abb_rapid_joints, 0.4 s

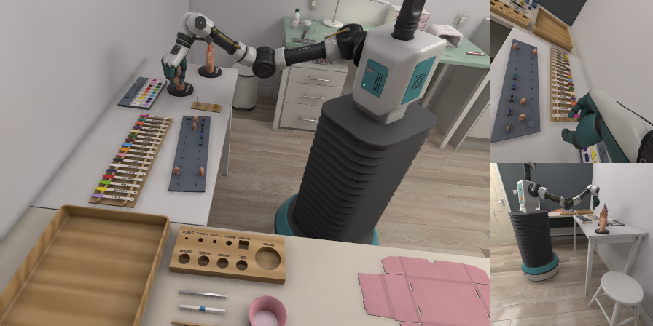R joints 60 39 67 50 -94 -33, 606 -488 934, 1 0 -100, 92 40 1, 13, tips 15 27 125, 16 66 125, 6 43 74, -10 40 66, -22 39 59. Torso joints 247. Base. Camera 1004 558 1516, -44 -60 -66, -85 53 8
MoveAbsJ [60.4,39.2,67.4,50.3,-93.5,-32.8], vmax, fine, tool0;
g_MoveTo 12.5;
Set_thumb [14.7,27.2,124.6];
Set_index [15.5,66.4,125.2];
Set_middle [6.2,43.2,74.3];
Set_ring [-9.8,40.2,66.1];
Set_little [-21.5,38.9,59.4];
Set_torso [246.6];
Set_base [0.0,0.0,0.0];

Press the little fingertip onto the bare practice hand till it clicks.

MoveAbsJ [55.7,32.8,71.0,55.5,-98.1,-45.8], vmax, fine, tool0;
Set_thumb [14.9,27.3,124.7];
Set_index [15.4,65.9,125.1];
Set_middle [6.2,43.3,74.5];
Set_little [-21.1,39.3,59.1];
